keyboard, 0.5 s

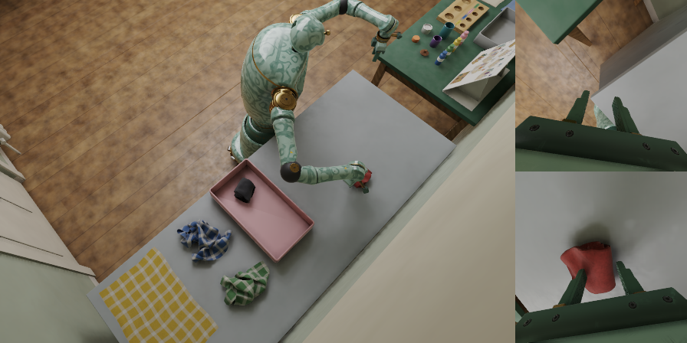R 480 1490 626, 27 94 22, -73 35 -59, 54. L 643 1392 1318, -1 100 0, -12 0 -99, 42. Base. Camera 2322, 0 91 41, 100 0 0

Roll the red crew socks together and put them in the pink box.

R> d2 f16 w1 x4
